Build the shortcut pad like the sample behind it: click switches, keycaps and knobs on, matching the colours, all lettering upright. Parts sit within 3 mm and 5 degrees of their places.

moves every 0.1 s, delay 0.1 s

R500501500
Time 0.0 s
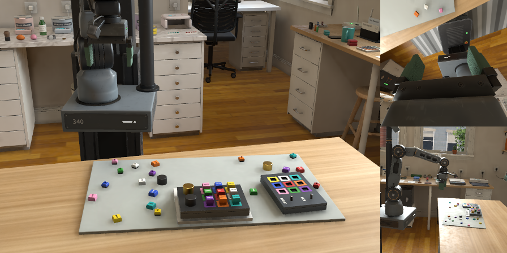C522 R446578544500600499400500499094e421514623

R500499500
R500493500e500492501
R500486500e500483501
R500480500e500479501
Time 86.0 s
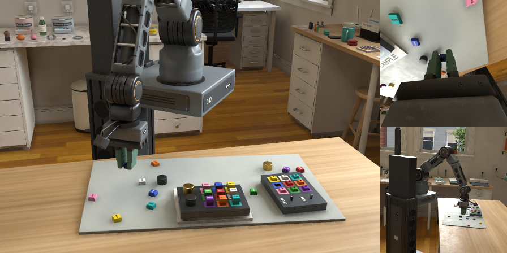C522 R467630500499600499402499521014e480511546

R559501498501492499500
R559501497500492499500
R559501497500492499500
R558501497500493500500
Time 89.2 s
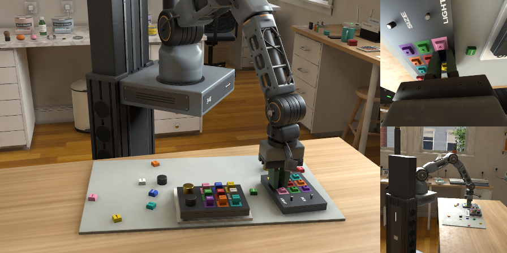C522 R555641495500600499402500480014e528528542

R500501500
R500499500
hold
hold
hold
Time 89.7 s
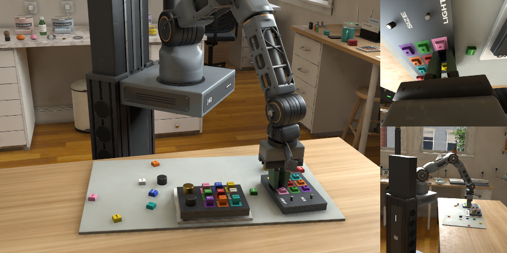C522 R555641495500600500402500480014e527528543

hold
R501499500500500499510
R501499500500500499505
hold
hold
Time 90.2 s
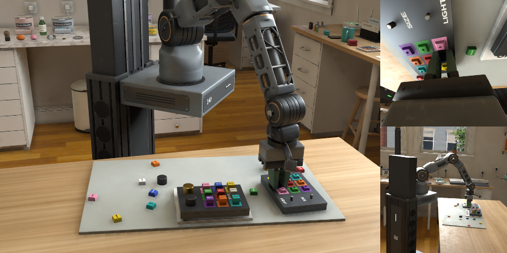C522 R555640495501600499402501480023e527527543

hold
hold
hold
hold
R498493501
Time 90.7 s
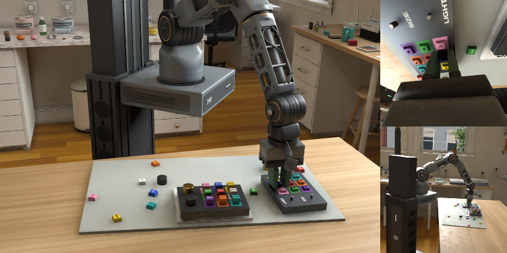C522 R555640495501600500402501480019e527527543

R494485502500499500511
R480486509500497500500
R465492516500495501500
R454496520500494501500
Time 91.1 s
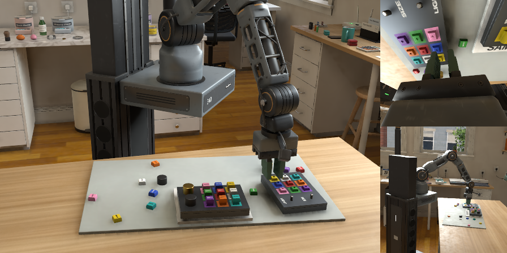C522 R547634499500600499403500476019e522519546

R449498522500494500500
R447500524500493500500
R446501524500493500500
R446501524500493500500
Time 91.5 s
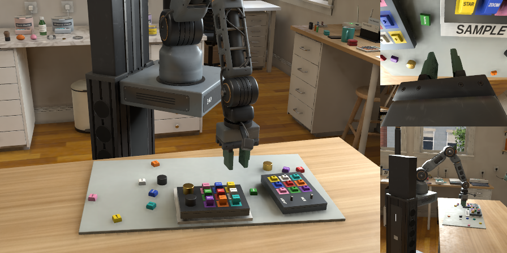C522 R524634510501600499406500466030e510511548

R446501524500493501500
R447502523500493501500
R447502523501493501500
R447503523501493500500
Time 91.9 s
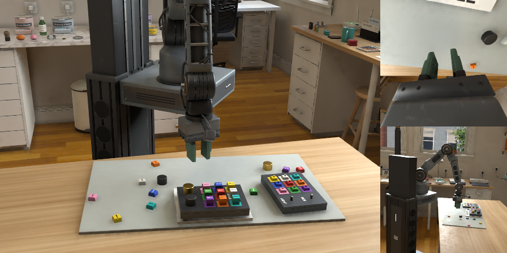C522 R500634520500600499410500456030e497506550

R447506523500493500500
R454509521500494501500
R463512516500495501500
R475514510500496501500
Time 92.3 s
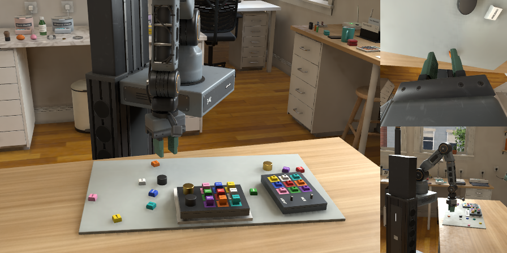C522 R480637530500600499414500448030e483506550

R486514505
R494511502
R498506500
R499503499500500500500
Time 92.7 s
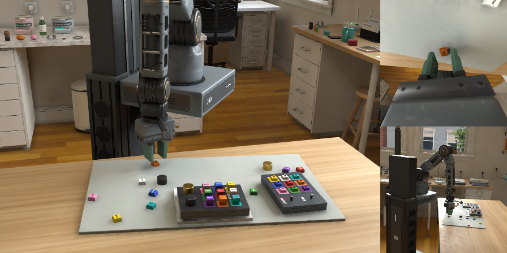C522 R476641531500600499415499447030e480509548

hold
R500501500
hold
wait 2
R500508500
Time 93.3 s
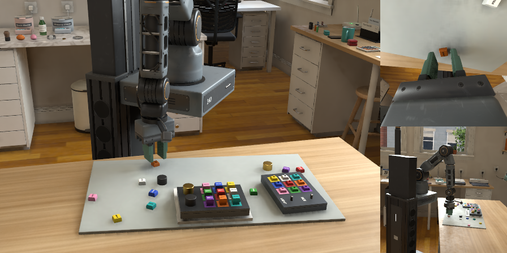C522 R476641531500600499415500447030e480510548

R500513500
R500513499
R500510500
hold
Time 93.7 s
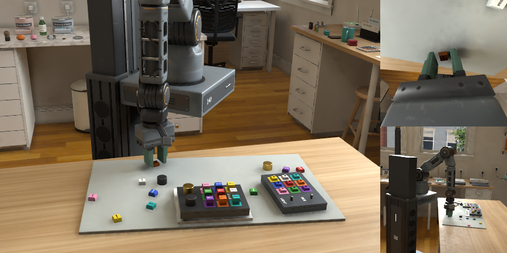C522 R476645531500600499415500447030e479514544

R500502500
R500501500500500500470
hold
hold
hold
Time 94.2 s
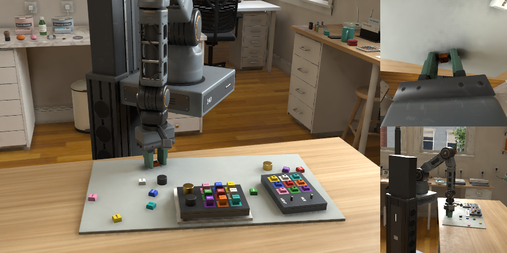C522 R476646531500600499415500447028e479514544

hold
hold
hold
hold
R502493499
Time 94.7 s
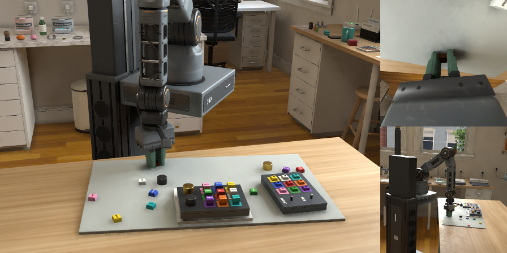C522 R476646531500600499415500447017e479514544

R505483498
R515476495500502500500
R528474491500503500500
R542479486500504500500
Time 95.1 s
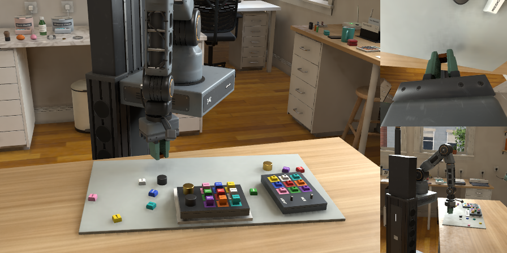C522 R483636529500600499414499449017e486506551

R551487483500506500500
R555494481500506499500
R556499481500506499500
R556501481500506499500
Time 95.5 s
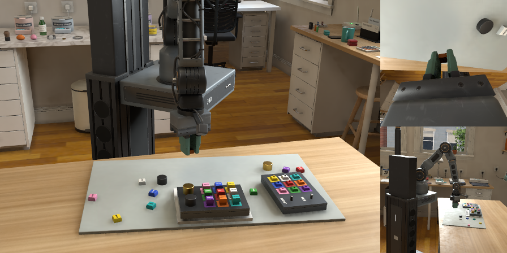C522 R506632521500600499410499457017e501505552

R557502480500506499500
R557502480500507499500
R557502480500507499500
R556502481500506499500
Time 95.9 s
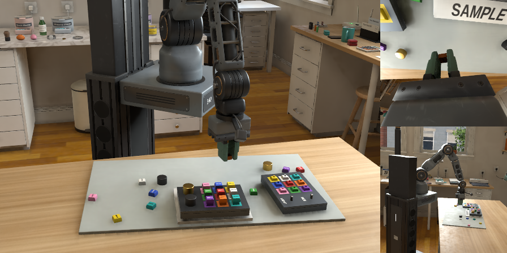C522 R531631512500600499406500466017e514509551

R556502481500506499500
R557503480500506500500
R555503480500506500500
R549505483500506499500
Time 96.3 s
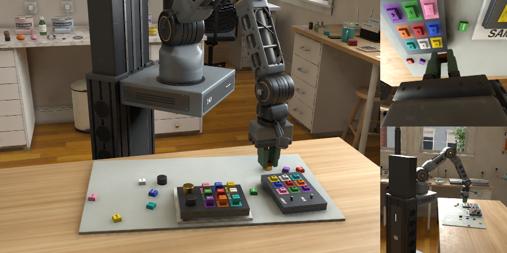C522 R555632504500600500403499475017e527518549

R541506486500505499500
R529507490500503499500
R518508493500502499500
R509507496
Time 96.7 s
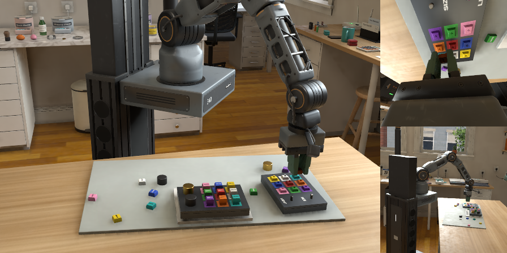C522 R569634499501600500402501480017e533526547

R503504498
hold
R500502500
hold
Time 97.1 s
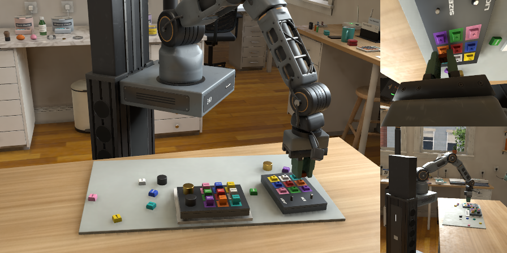C522 R570635498501600500402501480017e534527547

hold
hold
R500505500
R500508500
R500508500
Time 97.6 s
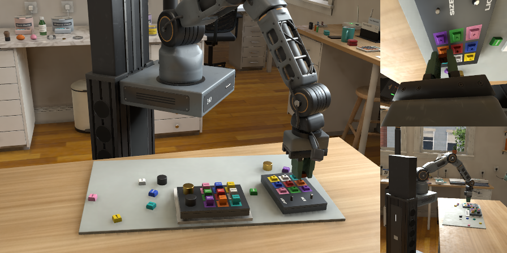C522 R570636499501600500402501480017e534528546

R500506500
R500505500
R500504500
hold
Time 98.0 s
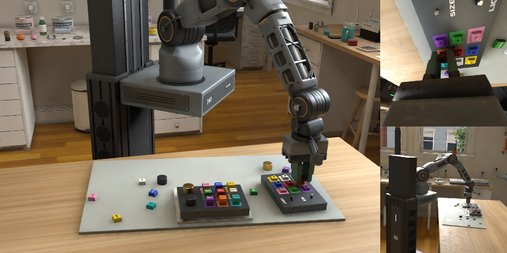C522 R570638498501600500402501480017e534529546

hold
R500508500
R500512500
R500514500500500501500
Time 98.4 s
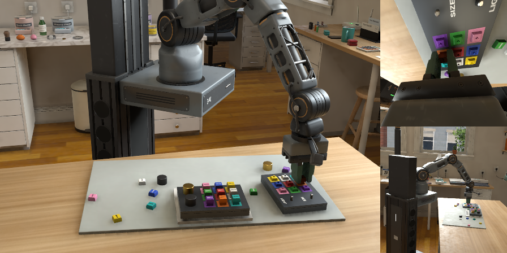C522 R570638498501600499402501480017e534530546

R500514500
R500507500
R500501500
R500499500
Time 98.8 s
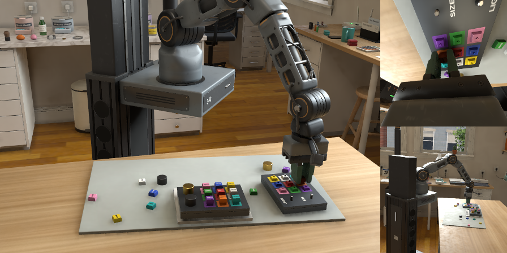C522 R570638498500600500402500480017e534530546

hold
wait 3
R500499499500500500510
R500499499500500500503
hold
